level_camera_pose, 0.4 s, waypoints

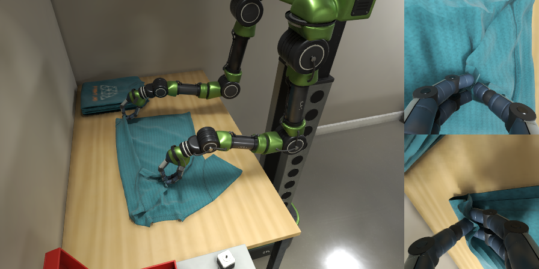R -377 857 1168, -55 81 -22, 84 54 -8, 0, tips 0 -6 144, 12 5 147, -12 5 145. L -128 850 748, -41 90 -16, -91 -42 -1, 0, tips 0 9 146, 12 -6 146, -12 -3 146. Base. Camera 1716, 1 64 77, 100 -1 0
R406714542445581478584554492000t500500500i500500500m500500500 L468713437459590484409458499000t500500500i500500500m500500500 B500500500

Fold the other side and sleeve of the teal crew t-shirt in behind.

R406714542446581478584554492057t500468502i500531499m500531501 L468713437459590484409458499062t500531499i500467500m500465500
